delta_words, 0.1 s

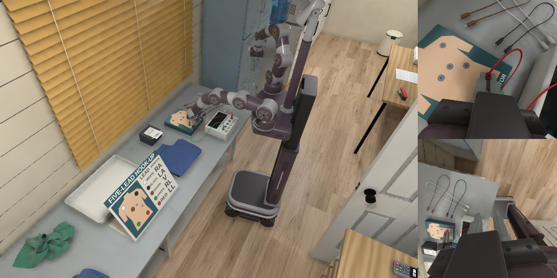R 385 1075 1898, -2 100 4, 100 2 -8, 28. L -55 1406 1638, 6 77 64, 99 1 -11, 11. Base. Camera 2253, 3 70 71, 100 -4 0

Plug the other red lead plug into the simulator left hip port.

R right 0 L right 1 down 1 tipnear 1 open 15 B500500500
